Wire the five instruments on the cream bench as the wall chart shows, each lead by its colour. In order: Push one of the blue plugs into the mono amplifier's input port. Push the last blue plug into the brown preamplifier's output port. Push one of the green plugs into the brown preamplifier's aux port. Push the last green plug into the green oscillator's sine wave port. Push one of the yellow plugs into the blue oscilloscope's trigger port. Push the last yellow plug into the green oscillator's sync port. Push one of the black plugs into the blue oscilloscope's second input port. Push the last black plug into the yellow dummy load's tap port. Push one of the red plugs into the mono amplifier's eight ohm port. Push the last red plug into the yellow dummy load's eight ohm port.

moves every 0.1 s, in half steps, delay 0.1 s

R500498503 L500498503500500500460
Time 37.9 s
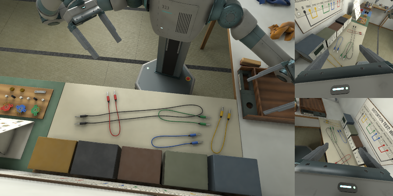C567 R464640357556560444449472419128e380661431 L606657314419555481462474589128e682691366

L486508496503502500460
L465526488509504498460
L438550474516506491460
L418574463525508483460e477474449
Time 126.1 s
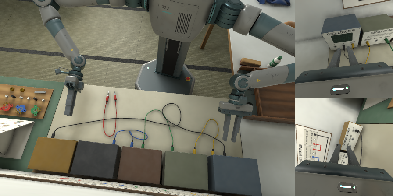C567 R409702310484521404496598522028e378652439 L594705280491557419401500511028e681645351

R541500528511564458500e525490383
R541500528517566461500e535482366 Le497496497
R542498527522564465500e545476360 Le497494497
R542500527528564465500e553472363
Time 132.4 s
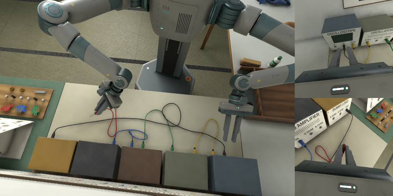C567 R438715316448578465440495580013e409623383 L595705280491557419401500511028e681645351

R493508458487426503500e424542574
R493512453484426503500e422552581
R491514450484426500500e423566588
R493516453487434501500e440560574
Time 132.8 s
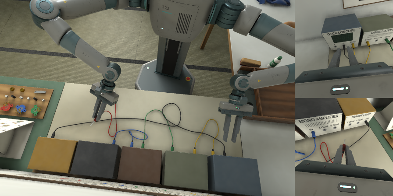C567 R437717308468573440411498545013e396631396 L595705280491557419401500511028e681645351

R493512458490446501500
R494510468493464498500
R496506480496476498500
R498502489
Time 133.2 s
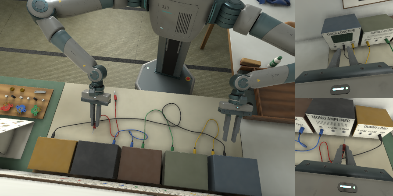C567 R435720300489569429401500515013e390636405 L594705280491557419401500511028e681645351

hold
hold
hold
R500498479503500500500
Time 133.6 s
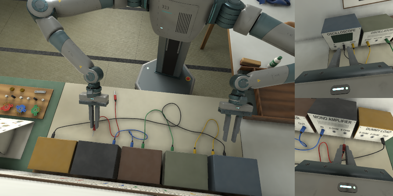C567 R435720299492569428401500512013e390636405 L594705280491557419401500511028e681645351

R500498457503498500500
R499498450
R497500460
R497498469
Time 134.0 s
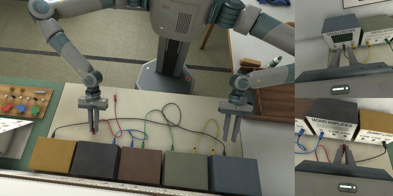C567 R435720292492570429401500511013e393635399 L594705279491557419401500511028e681645351

R496496471
R495496470497500500500
R495498467
R497498466496500501500
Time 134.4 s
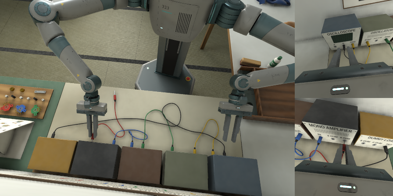C567 R434720286493570429401500511013e395635396 L594705280491557418401500511028e681645351

R495498464
R494496463494500502500
R494496460
R495496470
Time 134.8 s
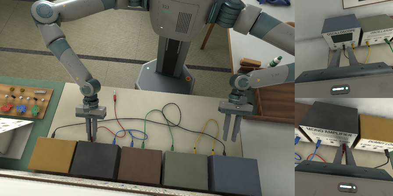C567 R434720283492570429401500511013e397635393 L594705280491557418401500511028e681645351

R495496476
R497498487497502500500
R498498501499502498515
R500498503
